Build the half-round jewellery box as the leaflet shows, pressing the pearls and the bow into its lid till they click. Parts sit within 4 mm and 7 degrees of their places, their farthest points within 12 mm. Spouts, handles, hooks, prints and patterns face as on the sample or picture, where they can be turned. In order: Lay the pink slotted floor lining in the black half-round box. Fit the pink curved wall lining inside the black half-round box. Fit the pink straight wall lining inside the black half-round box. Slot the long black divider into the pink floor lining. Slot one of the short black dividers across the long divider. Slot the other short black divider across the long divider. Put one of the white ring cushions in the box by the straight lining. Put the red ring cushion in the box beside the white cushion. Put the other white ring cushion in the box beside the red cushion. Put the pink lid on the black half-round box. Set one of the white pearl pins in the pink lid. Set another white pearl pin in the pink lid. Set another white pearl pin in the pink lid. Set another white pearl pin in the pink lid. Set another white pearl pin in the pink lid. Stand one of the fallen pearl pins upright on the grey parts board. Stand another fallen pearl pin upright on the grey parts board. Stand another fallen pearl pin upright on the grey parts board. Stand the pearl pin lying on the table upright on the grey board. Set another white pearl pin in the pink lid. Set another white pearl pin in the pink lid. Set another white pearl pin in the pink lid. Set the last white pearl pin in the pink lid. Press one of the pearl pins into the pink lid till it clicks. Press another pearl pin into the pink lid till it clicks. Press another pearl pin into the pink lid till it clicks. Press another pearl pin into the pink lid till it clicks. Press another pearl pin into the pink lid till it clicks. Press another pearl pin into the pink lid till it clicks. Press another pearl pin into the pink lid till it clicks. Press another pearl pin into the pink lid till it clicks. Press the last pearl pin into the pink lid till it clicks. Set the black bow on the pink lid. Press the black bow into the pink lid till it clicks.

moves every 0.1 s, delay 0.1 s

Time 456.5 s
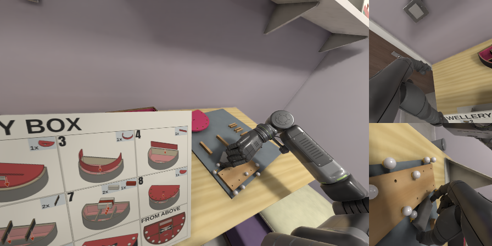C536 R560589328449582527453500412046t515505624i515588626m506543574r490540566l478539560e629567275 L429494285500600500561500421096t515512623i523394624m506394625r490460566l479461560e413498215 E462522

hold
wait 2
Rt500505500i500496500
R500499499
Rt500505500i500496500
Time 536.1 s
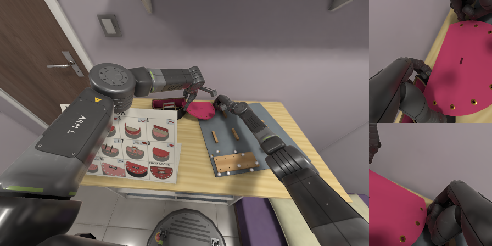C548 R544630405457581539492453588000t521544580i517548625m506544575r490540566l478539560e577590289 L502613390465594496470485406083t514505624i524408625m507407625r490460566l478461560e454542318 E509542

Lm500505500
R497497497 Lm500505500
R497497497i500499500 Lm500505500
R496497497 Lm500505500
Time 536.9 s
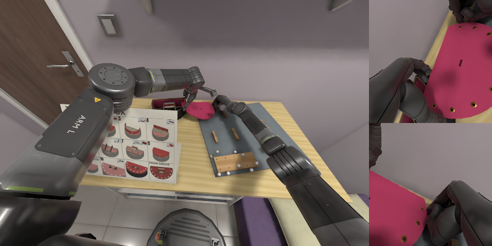C548 R543629405457581539492453588000t521544580i517549625m506544575r490540566l478539560e578591289 L502613390465594496470485406080t513508623i524407625m507420625r490460566l478461560e453542318 E509542

Lm500505500
Ri501497499 Lm500505500
Lm500505500
Ri500499500 Lt503494502i500502501m499500500
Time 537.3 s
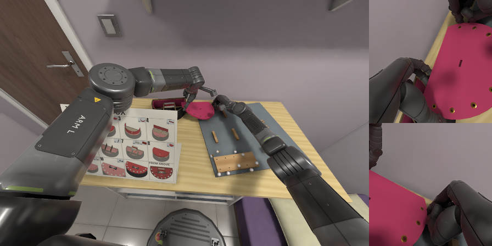C548 R542629405457581539492453588000t521544580i517549625m506544575r490540566l478539560e579591289 L502613390465594496470485406078t512509623i524407625m506425625r490460566l478461560e453542318 E509542

Ri500498500 Lt501497501i500501500m500499500
R498498498i500496499 Lt500499500i500499500
R497497498 Lt500501500
R497497497
Li500501500
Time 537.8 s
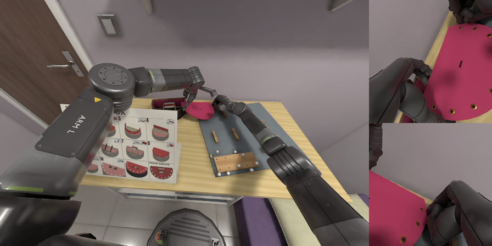C548 R542629405457581539492454588000t521544580i517547624m506544575r490540566l478539560e579591289 L502613390465594496470485406080t511511622i524407625m506424625r490460566l478461560e453542318 E509542

R498497497
Lt503496501
R498498498 Lt503495501
Ri500501500 Lt504494502
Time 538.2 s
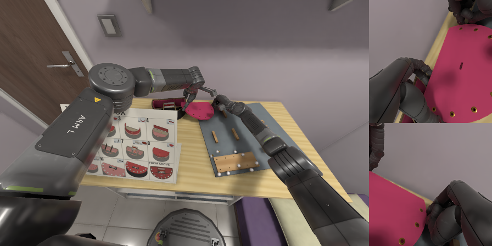C548 R542628404457581539492453588000t521544580i518546624m506544575r490540566l478539560e579591288 L502613390465594496470485406083t510513622i524407625m506424625r490460566l478461560e453542318 E509542

Lt504494502
Lt505494502
hold
Ri500501501 Lt506493502
Lt506492502i500506500m500505500
Ri500502501 L500499499501500499500t505494502
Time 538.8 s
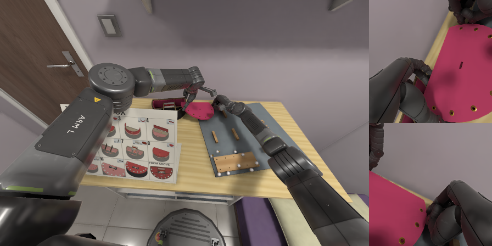C548 R542629404457582539492453588000t521544580i517547624m506544575r490540566l478539560e579591288 L502613390465594496470485406080t510511622i524407625m506424625r490460566l478461560e453542318 E509542

Ri500499500 L500500499502500499500i500501500m500502500
L500500498503500499500t502490502i500501500m500500499l501499499
Ri500497499 Lt502487503m500500499r500500497l501499498
R497498498 Lt502487503l501500497
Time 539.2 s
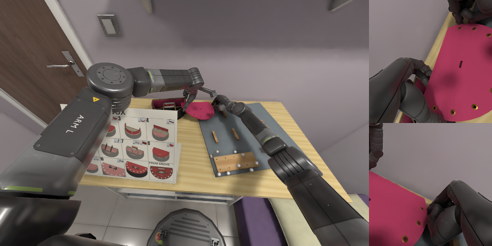C548 R542628404457581539492453588000t521544580i517550625m506544575r490540566l478539560e579591288 L502613390466594498469487406078t512511622i524410625m506427625r490460566l479461560e452542319 E509542

Ri500497499 Lm500502500l500500497
Ri501496499 Li500502501r500500497
Ll500500498
R496498498i501495498 Lr499499498l500499498
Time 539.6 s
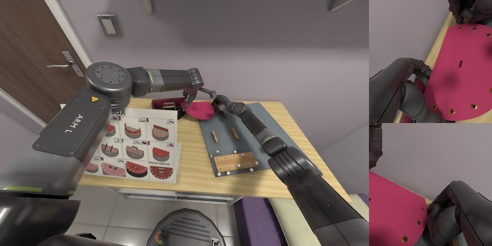C548 R542628404457581539492453588000t521544580i517550625m506544575r490540566l478539560e579591288 L502613390466594499470488406077t511510623i524410625m506426625r491460562l479461556e452541319 E509542

hold
hold
R496494498500499499500 L500498500501500498500t505488503r500499498
R496490498500500497500i500498499 L499497500501500497500l500500499
